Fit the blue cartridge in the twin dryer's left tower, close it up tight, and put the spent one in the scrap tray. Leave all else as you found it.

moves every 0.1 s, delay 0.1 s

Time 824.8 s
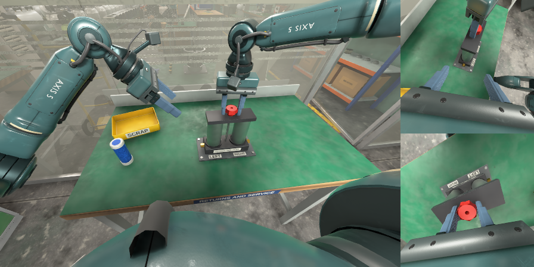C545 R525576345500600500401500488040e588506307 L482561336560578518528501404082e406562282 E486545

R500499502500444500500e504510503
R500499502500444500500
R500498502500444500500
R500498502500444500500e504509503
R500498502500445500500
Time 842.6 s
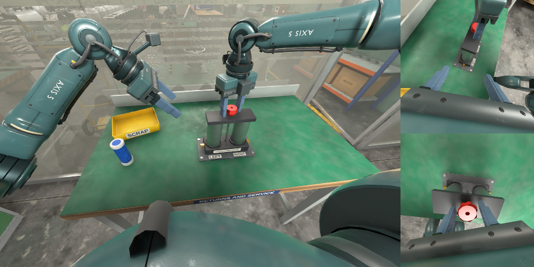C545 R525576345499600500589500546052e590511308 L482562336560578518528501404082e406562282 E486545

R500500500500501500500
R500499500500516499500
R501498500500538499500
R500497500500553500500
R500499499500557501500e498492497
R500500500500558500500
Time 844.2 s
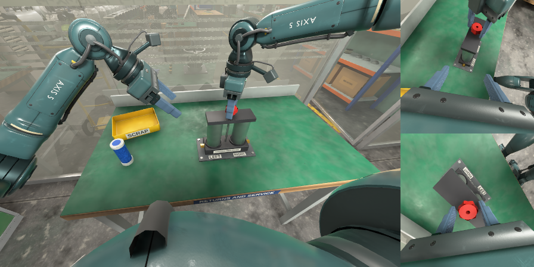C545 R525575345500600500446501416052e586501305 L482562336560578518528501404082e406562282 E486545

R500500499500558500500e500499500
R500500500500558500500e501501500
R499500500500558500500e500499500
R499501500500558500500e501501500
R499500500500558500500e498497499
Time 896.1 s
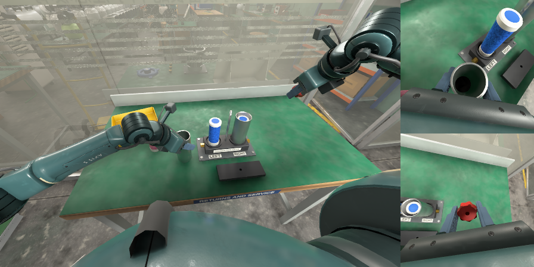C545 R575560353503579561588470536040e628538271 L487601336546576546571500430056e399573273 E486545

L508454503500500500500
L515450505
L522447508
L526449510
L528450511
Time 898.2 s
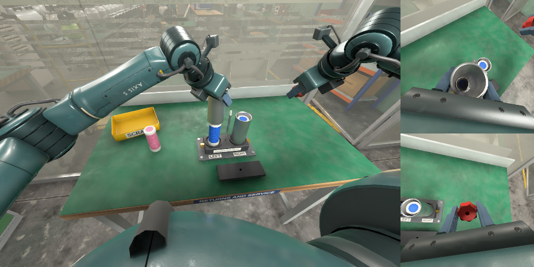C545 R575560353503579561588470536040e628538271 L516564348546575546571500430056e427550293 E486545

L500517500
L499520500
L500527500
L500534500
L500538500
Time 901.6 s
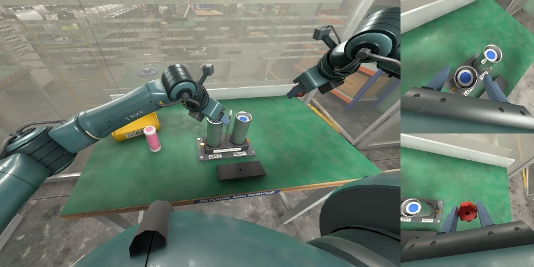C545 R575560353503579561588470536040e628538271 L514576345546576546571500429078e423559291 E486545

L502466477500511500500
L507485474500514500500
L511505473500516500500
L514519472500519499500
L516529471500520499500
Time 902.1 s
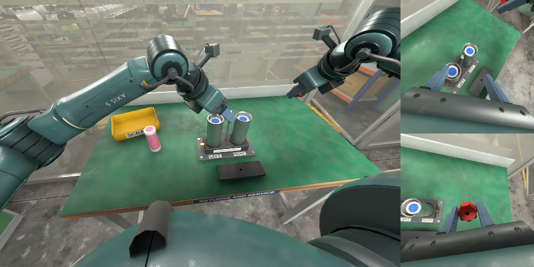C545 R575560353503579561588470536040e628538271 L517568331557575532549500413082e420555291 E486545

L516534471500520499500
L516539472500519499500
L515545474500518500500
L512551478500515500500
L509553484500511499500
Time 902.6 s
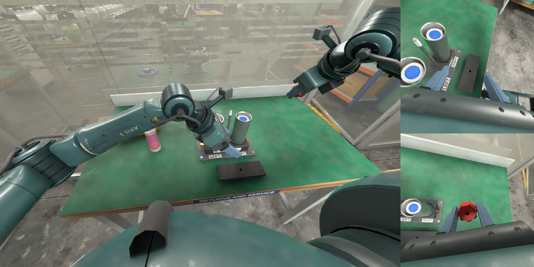C545 R575560353503579561588470536040e628538271 L525587318565575514521500402082e421566288 E486545

L505549491500506499500
L502538496500503500500
L500523498
L500510500
hold
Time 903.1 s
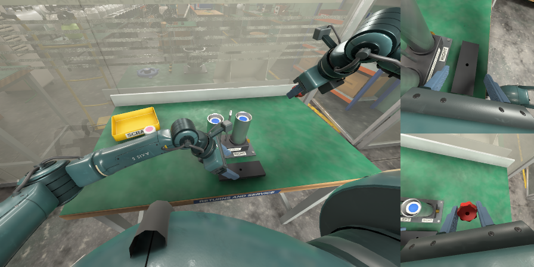C545 R575560353503579561588470536040e628538271 L527606315566574508513500401082e421577283 E486545

L500500500
L500500500500500500494
L503504500
L509511501
L515518502
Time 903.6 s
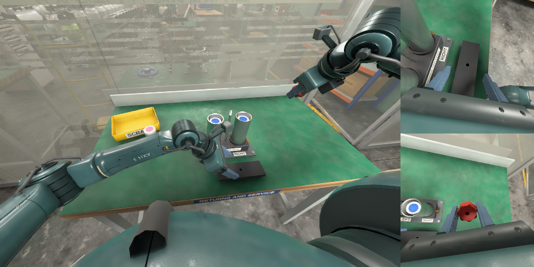C545 R575560353503579561588470536040e628538271 L527607315566574508513500401076e422577283 E486545

L519522503
L517520502
L513516501
L508510501501499500500
hold
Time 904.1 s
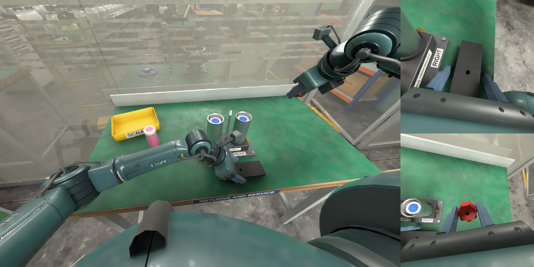C545 R575560353503579561588470535040e628537271 L536617316566575508513500401076e430582283 E486545

hold
L500500500500500500470
hold
hold
hold
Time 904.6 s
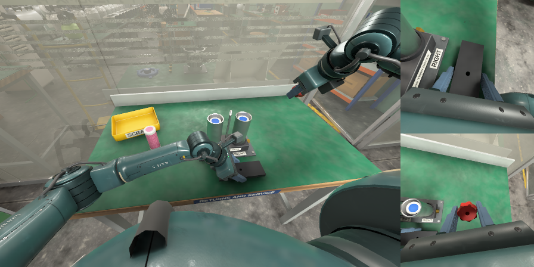C545 R575560353503579561588470536040e628538271 L536618316566575509513500401058e430582283 E486545

hold
hold
L499485500
L499469500
L500452501500500499500
L501444500
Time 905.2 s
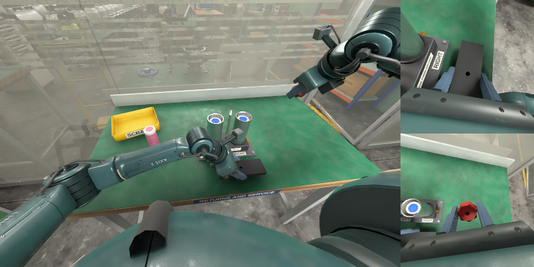C545 R575560353503579561588470536040e628538271 L535610316566575509513500401058e430577285 E486545

L501440500
L500441500
L498443505
L496446513
L491455527500500500500
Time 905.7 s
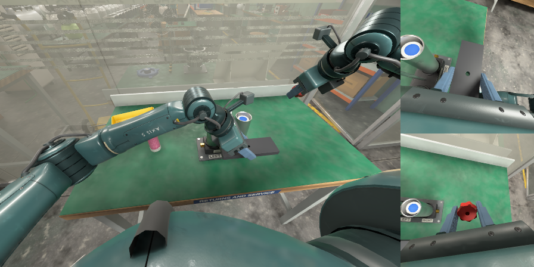C545 R575560353503579561588470535040e628538271 L535580317566574509513500401058e432562292 E486545

L487466539
L484479548
L483487551
L485493545
L489497534
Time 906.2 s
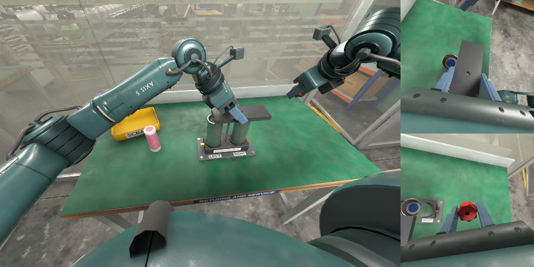C545 R575560353503579561588470535040e628538271 L528567339566575508513499401058e435553294 E486545

L494506519
L497513508
L499511501
hold
hold
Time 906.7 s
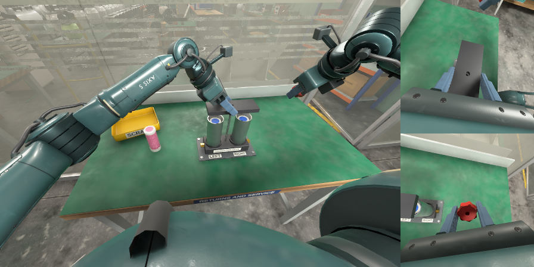C545 R575560353503579561588470536040e628537271 L525571346566574508513500401058e436554294 E486545

hold
L500502500
L500504500
L500505500
L499504500
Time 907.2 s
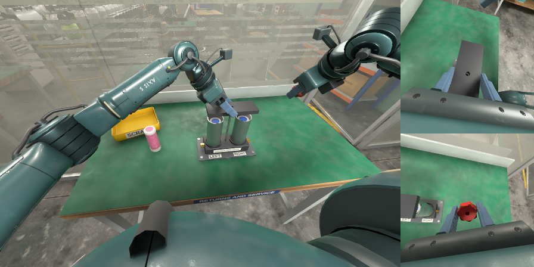C545 R575560353503579561588470536040e628538271 L526572346566574508513500401058e436554294 E486545

L499505499
L500505499
L500505500
L500505500
L500505500
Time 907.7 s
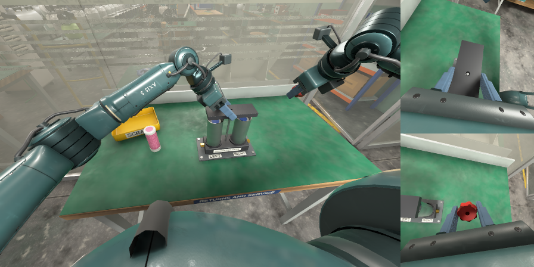C545 R575560353503579561588470536040e628538271 L526575346566575509513500401058e436556294 E486545

L500505499
L500505499
L499504500
L499504500
L500505500
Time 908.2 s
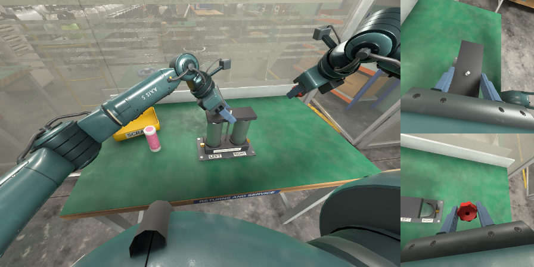C545 R575560353503579561588470536040e628538271 L525578346566575509513500401058e435558293 E486545

L500505500
hold
L500499500
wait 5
R488501498496500500500 L500499499500500500522
R475503497491500501500 L499498499
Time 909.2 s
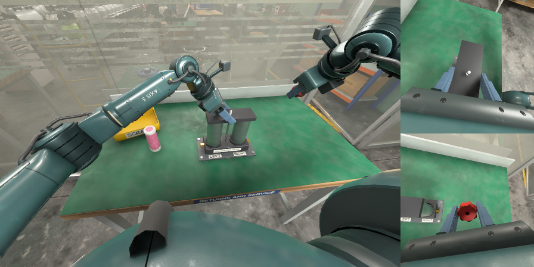C545 R575560353503580560588470536040e628536272 L526579346566574509513500401058e435558293 E486545

R462504496486500501500 L491489499
R455505495484499501500 L481479499500499500500
R451505494483499501500e469458535 L468478498500495500500
R452506493482500501500e465466535 L457486497500490500500
R452506493482500502500e462472534 L450499497499485501500
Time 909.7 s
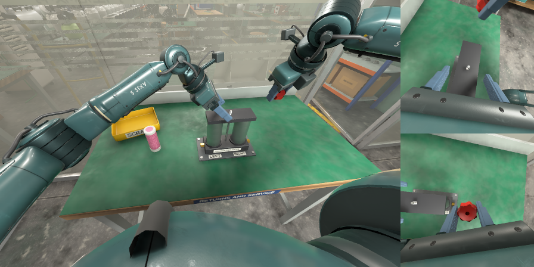C545 R557563350502591540589479542040e618518285 L519572345566574511516500401080e429556293 E486545

R452505493483499502500e460477532 L448510497499482501500
R452504493483499502500e459483530 L447516497499481501500
R455504494483500501500e458489529 L446517497499481500500
R463505495486500501500 L446517498500481500500
R472506496490500501500 L447516497500481501500
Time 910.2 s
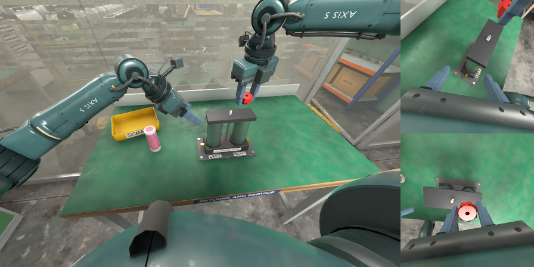C545 R533565346501600509589495545040e597507302 L492576343559575530546500411080e405560282 E486545

R485512497495500501500 L447516497499481501500
R494516499 L446516497499481501500
R499512500 L446517497499481501500
R500504500500500500500 L449516497499482501500
L458513497499486500500
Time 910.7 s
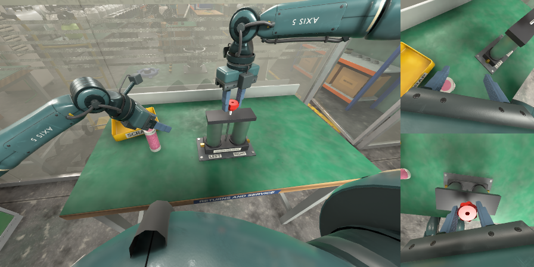C545 R525571345500600500589500546040e589508307 L463585342544576548573500432080e387564266 E486545

L470509498500490500500
L484505499500494500500
hold
hold
hold
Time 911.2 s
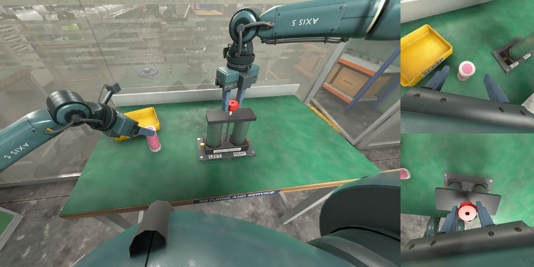C545 R525571345500600500589500546040e589508307 L450589341536576554583499445080e381565257 E486545

R500501500
R500504500
R500506500
R500506500
R500506500
R501506500500499500500
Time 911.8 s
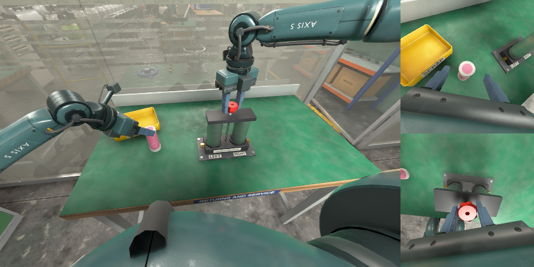C545 R525573345500600500589500546040e589508307 L450589341536576554583500445080e381565257 E486545

R501505500
R500503500
hold
hold
R500500500
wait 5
R500500500500523500500
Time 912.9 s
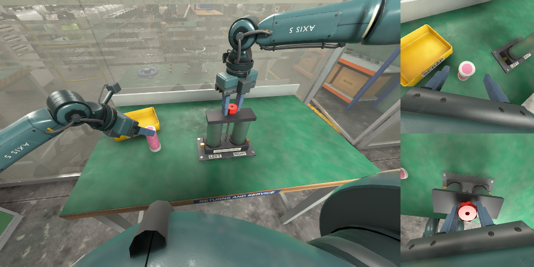C545 R525575345500600500589500546040e590509307 L450589341536576554583500445080e381565257 E486545

R500500500500546500500
R500500500500557500500
R500501500500558500500e496491497
R500501500500558500500
R500501500500558500500
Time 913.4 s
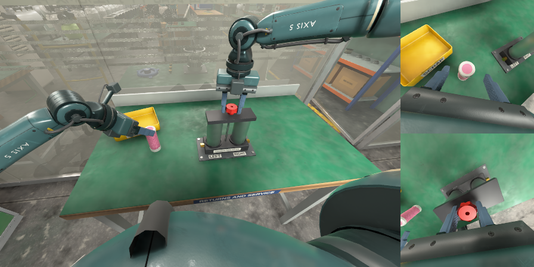C545 R525575345500600500597500476040e588505306 L450589341536576554583500445080e381565257 E486545

R500501500500558500500
R499501500500557500500e497496499
R499501500500558500500e499500500
R499501500500558500500e500502501
R499501500500558500500e499500500
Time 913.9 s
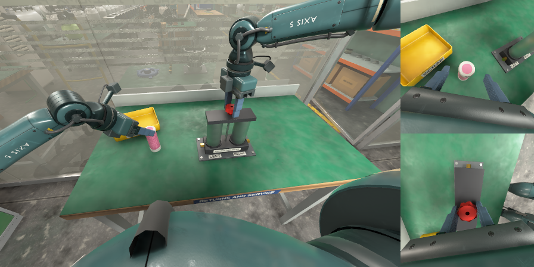C545 R525575345500600500529500404040e586501305 L450589341536576554583500445080e381565257 E486545

R499501500500558500500e500501501
R499501500500558500500e499500501
R499501501500558500500e500502502
R499501501500558500500e499501501
R499502501500558500500e500502501
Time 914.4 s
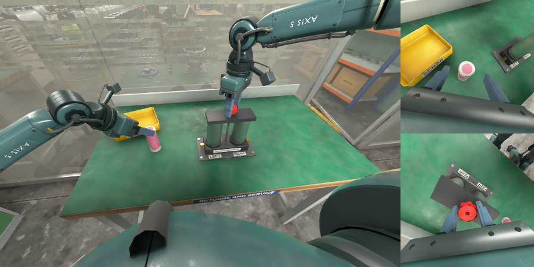C545 R525575345500600500426500433040e586501305 L450589341536576554583500445080e381565258 E486545

R499502501500558500500e499500501
R499502501500558500500e500501501
R499502501500558499500e499501501
R500502501500558500500e500502501
R500502501500558500500e499501501
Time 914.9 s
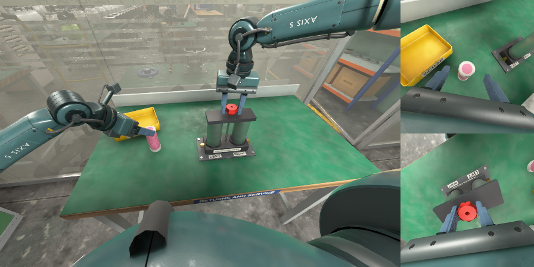C545 R525575345500600500402500520040e586501305 L450589341536576554583500445080e381565258 E486545

R500502501500559499500e499501501
R500502501500559499500e499501501
R500502501500558500500
R500502501499558500500e497496499
R500502501499554499500e498499501
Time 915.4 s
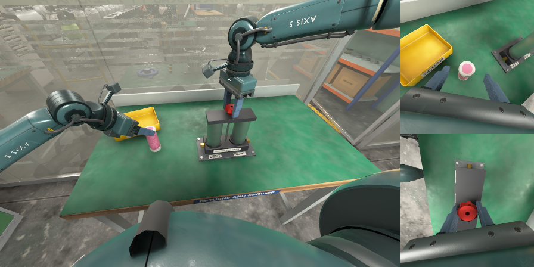C545 R525575345500600500468500595040e586500304 L450589341536576554583500445080e381565257 E486545

R500502500500535500500
R500502500500514500500
hold
hold
R500500500
